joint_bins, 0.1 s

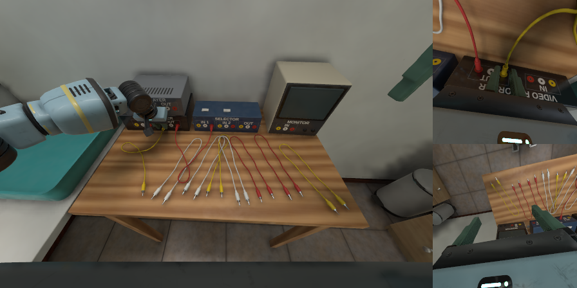R joints 162 61 -95 106 -59 115 -129, 401 -334 371, 0 0 -100, 0 100 0, 110. L joints 117 37 -97 81 72 -64 47, 676 238 58, 40 -2 -91, 4 100 0, 21. Torso joints 380. Base. Head 0 49. Camera 203 0 480, 66 0 -75, 0 -100 0

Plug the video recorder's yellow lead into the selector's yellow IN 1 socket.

128 128 128 128 128 128 128 255 129 138 132 140 138 130 98 65 128 128 128 128 128 128
